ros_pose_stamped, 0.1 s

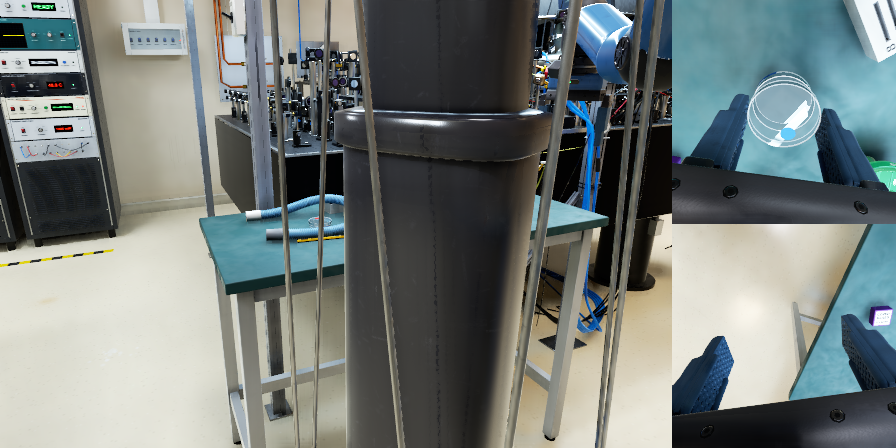R 534 47 982, 0 0 -100, 0 100 0, 94. L 531 353 781, 0 0 -100, 0 100 0, 59. Base. Camera -487 -191 1117, 73 61 -31, 64 -77 -2
right_pose: {position: {x: 0.5340, y: 0.0466, z: 0.9816}, orientation: {x: 0.000, y: -1.000, z: 0.000, w: 0.000}}
right_gripper: {position: 0.0940}
left_pose: {position: {x: 0.5309, y: 0.3530, z: 0.7808}, orientation: {x: 0.000, y: 1.000, z: 0.000, w: 0.000}}
left_gripper: {position: 0.0592}
base: {forward: 0.0000, left: 0.0000, turn_left: 0.000}

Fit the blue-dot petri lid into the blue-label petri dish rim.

left_pose: {position: {x: 0.5299, y: 0.3523, z: 0.7774}, orientation: {x: 0.000, y: 1.000, z: 0.000, w: 0.000}}
left_gripper: {position: 0.0544}
base: {forward: 0.0000, left: -0.0002, turn_left: 0.000}
